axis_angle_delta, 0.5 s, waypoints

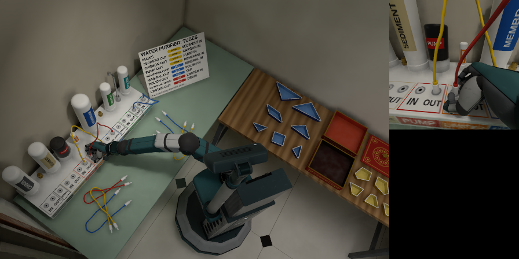R 421 672 51, -17 64 -75, 94 34 8, 13, tips 18 27 106, 18 66 107, 6 43 70. Base. Camera -261 534 1580, 38 -26 -89, -37 -92 11

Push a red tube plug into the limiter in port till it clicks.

position: 0.0 0.0 0.6; rotation: 0.62 0.58 -0.52 6.1; gripper: 1.2; thumb: -0.1 0.1 0.1; index: 0.0 0.0 0.0; middle: 0.0 0.0 0.3
base: 0.0 0.0 0.0
